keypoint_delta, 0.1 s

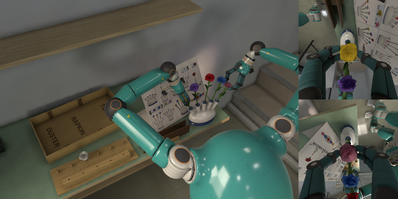R 422 937 1070, -48 85 -19, 35 -1 -94, 37, tips 0 -28 145, 12 24 146, -12 28 146. L 168 938 973, 39 91 16, -36 -1 93, 38, tips 0 30 145, 12 -27 146, -12 -23 146. Base. Camera 1159, -1 70 72, 100 1 0

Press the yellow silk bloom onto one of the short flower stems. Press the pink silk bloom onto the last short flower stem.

R496509500508500485497500513t500523492i500485496m500483496 L503509502506501485495500513t500479493i500516496m500517494 B500500500
